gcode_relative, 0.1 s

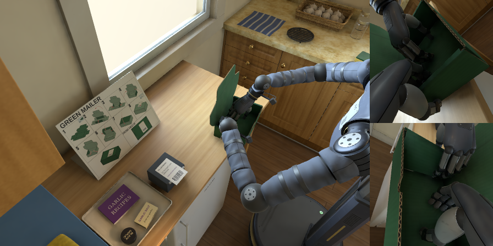R 524 -32 908, 4 -1 -100, 39 92 1, 48, tips 14 17 124, 21 80 125, 4 80 125, -12 82 122, -27 83 109. L 539 106 920, 28 3 -96, -15 99 -2, 33, tips 15 -26 123, 21 -74 125, 4 -73 125, -12 -71 122, -28 -73 110. Base. Camera 210 882 1957, 38 -53 -76, -81 -58 0

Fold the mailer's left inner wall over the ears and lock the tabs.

T1 G91 G1 X0.0 Y0.0 Z0.0 A0.0 B0.0 C0.0 S61.1
T1 M100 (thumb) 0.4 -1.5 -0.4
T2 G91 G1 X0.1 Y1.3 Z-1.6 A-1.6 B-0.6 C-0.1 S28.6
T2 M100 (index) 0.0 1.2 0.0
T2 M100 (middle) 0.0 0.9 0.0
T2 M100 (ring) 0.0 1.4 0.0
T2 M100 (little) 0.0 1.5 0.0
